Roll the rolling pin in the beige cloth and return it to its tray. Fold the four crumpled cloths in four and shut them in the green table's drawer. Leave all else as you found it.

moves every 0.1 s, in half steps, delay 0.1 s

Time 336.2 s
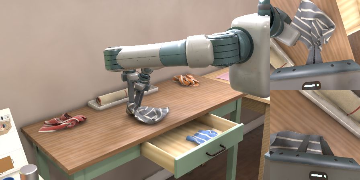C520 R492686690475596511538500592046e590593675 L486664655500600500533500406002e476579572

R503506501500500500495
R504504501
R504504501500500500493
hold
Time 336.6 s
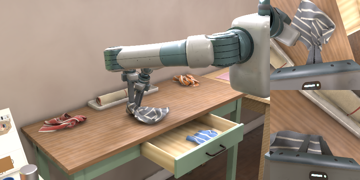C520 R492686690475596511538500592034e590593675 L486664655500600500533500406002e476579572

R504504501501500502493
hold
R504504499500500500493
R504504499500500500500
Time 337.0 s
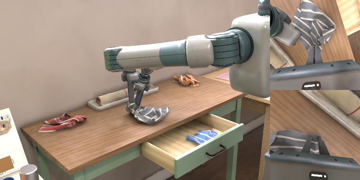C520 R492686690474596511538500592020e590593675 L486664655500600500533500406002e476579572

R504504499500500500493
hold
R506504500500500500495
hold
